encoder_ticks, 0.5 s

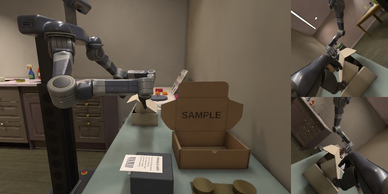R joints 56 57 -83 76 124 -76 -99, 463 -117 137, 9 53 -84, -24 83 50, 23, tips 15 20 124, 15 73 125, 6 44 74, -10 41 66, -21 39 60. L joints 58 56 -80 74 122 -82 -100, 464 144 136, 9 -53 -84, 24 83 -50, 35, tips 15 -20 124, 24 -69 125, 6 -73 125, -10 -40 66, -21 -39 60. Torso joints 603. Base. Camera 538 -969 357, -8 97 -21, 100 8 -1
2687,2697,1103,2913,3462,1182,918,23,15,20,124,15,73,125,6,44,74,-10,41,66,-21,39,60,2706,2682,1142,2887,3439,1119,905,35,15,-20,124,24,-69,125,6,-73,125,-10,-40,66,-21,-39,60,603,0,0,2048

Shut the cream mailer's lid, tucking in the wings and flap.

2684,2707,1106,2910,3471,1179,921,23,15,21,124,15,73,125,6,44,73,-10,41,66,-21,39,59,2704,2689,1149,2885,3444,1114,909,38,15,-20,124,23,-74,125,6,-73,125,-10,-40,66,-21,-39,59,603,0,0,2048
